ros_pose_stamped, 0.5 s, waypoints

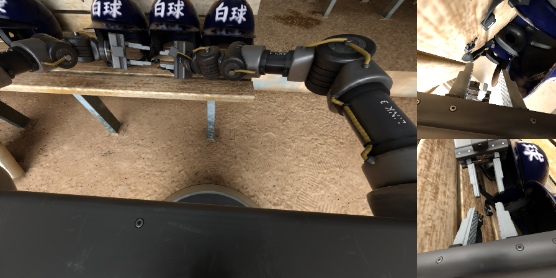R 646 205 72, 45 86 -24, 54 -5 84, 30. L 682 283 61, 34 -89 -29, 58 -4 81, 42. Head 4 59. Camera 117 4 394, 51 3 -86, 7 -100 0
right_pose: {position: {x: 0.6456, y: 0.2048, z: 0.0716}, orientation: {x: -0.382, y: -0.689, z: -0.616, w: 0.014}}
right_gripper: {position: 0.0299}
left_pose: {position: {x: 0.6824, y: 0.2835, z: 0.0613}, orientation: {x: 0.719, y: 0.358, z: -0.057, w: 0.593}}
left_gripper: {position: 0.0419}
head: {pan: 0.067, tilt: 1.029}

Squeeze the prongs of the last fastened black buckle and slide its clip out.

right_pose: {position: {x: 0.6361, y: 0.2490, z: 0.0758}, orientation: {x: -0.246, y: -0.729, z: -0.634, w: -0.074}}
left_pose: {position: {x: 0.6610, y: 0.3236, z: 0.0689}, orientation: {x: 0.624, y: 0.500, z: -0.092, w: 0.593}}
